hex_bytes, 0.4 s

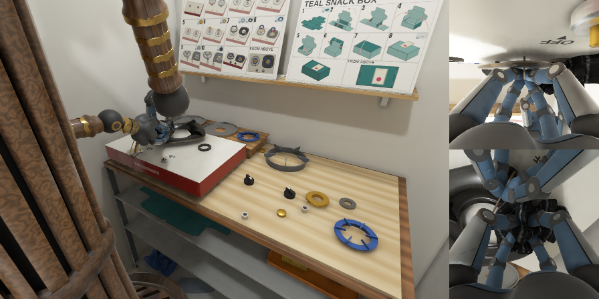R -311 407 1010, -6 99 -14, -76 5 65, 18, tips 0 -21 176, 20 0 176, -4 17 175, -21 -4 176. L -276 419 939, 42 52 74, -79 61 3, 1, tips 0 12 174, 9 -1 179, -1 -9 178, -9 2 179. Base. Camera 1362, -1 47 88, 100 1 0

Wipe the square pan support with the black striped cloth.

77F7CA7F4800800800FB6800800800800800800800800800800800800800800800800800800FFF800800800800800800800800800800800800800800800
